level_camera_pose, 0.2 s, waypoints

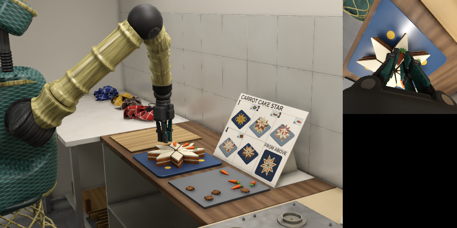R -50 582 1864, 0 100 1, 66 -1 76, 15. Base. Camera 677, -1 25 97, 100 4 0
R487645716500600501566499576015 B500500500

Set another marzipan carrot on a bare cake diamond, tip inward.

R487650716500600501566499575013
